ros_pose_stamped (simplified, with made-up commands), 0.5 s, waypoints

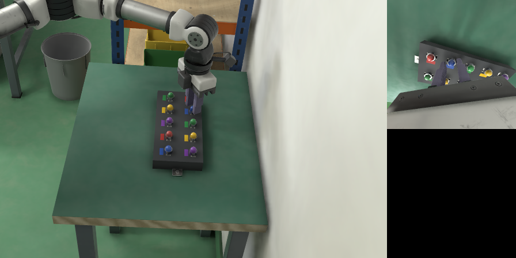R 857 13 854, 0 0 -100, 31 -95 0, 26. Camera 577 -927 1701, 21 69 -69, 97 -22 8
pose: {position: {x: 0.8568, y: 0.0129, z: 0.8536}, orientation: {x: -0.988, y: -0.155, z: -0.001, w: 0.001}}
gripper: {position: 0.0255}

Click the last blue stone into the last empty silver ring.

pose: {position: {x: 0.8444, y: 0.0065, z: 0.8996}, orientation: {x: -0.988, y: -0.155, z: 0.000, w: 0.002}}
gripper: {position: 0.0405}
